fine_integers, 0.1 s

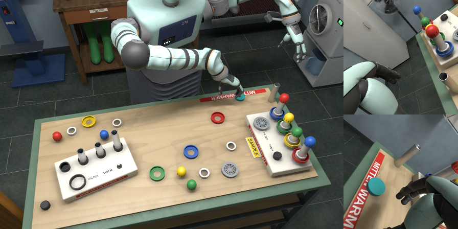R 470 34 937, -1 -1 -100, 65 76 -1, 52, tips 13 7 104, 20 72 106, 6 72 105. L 514 272 1070, 0 0 -100, -100 0 0, 81, tips 13 10 103, 18 -89 104, 3 -90 105. Base. Camera 1020 -585 1806, -52 33 -79, 53 85 0
47018,3419,93692,-10840,-29472,174,5230,1309,695,10448,1980,7195,10579,553,7174,10546,51414,27250,107041,22220,-22204,-32,8060,1272,1030,10332,1781,-8902,10426,341,-8951,10525,0,0,0

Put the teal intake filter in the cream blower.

47425,8211,92213,-9148,-29986,-33,5267,1292,655,10476,1978,7213,10579,548,7253,10562,51421,27277,107060,22220,-22211,-27,8060,1272,1030,10332,1781,-8902,10426,341,-8951,10525,-5,12,1
